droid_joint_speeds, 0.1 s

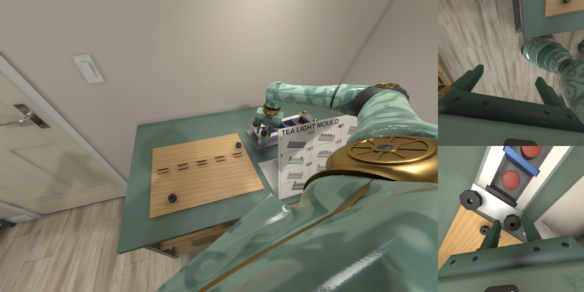R joints 54 79 -68 86 109 -86 92, 387 -544 967, 0 0 -100, -87 -49 0, 45. L joints 105 68 -84 127 148 -125 60, 344 290 1197, 0 0 -100, -70 -72 0, 110. Torso joints 431. Base. Head -37 49. Camera 100 -47 1466, 53 -40 -75, -60 -80 0

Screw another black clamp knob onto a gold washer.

[0.25, 0.07, 0.18, 0.20, 0.24, -0.58, -0.34, 0.59, 0.00, 0.00, 0.00, 0.01, 0.00, 0.00, 0.00, 0.00, 0.000, 0.000, 0.000, 0.00, 0.00, 0.00]
